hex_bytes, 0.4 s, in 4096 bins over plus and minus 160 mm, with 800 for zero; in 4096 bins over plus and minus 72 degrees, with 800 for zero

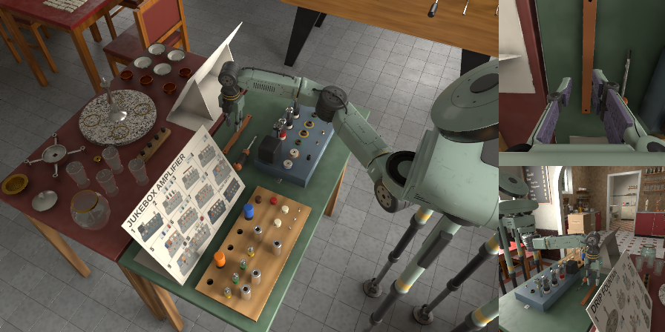R -85 1135 1079, 0 100 0, 90 0 -44, 31. Base. Camera 1189, -1 79 61, 100 2 0

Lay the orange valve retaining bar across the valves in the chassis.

86787E9587FF80080EBD7800800800
